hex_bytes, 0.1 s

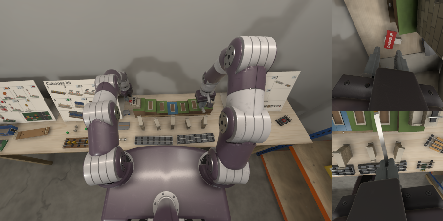R 213 658 411, 4 100 -3, 98 -3 19, 6. L -288 807 571, -5 100 1, -33 -1 -94, 33. Base. Head 0 60. Camera 859, 0 87 49, 100 0 0

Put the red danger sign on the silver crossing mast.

800800800800800800FFE7FB802826800800800A56800800800800800
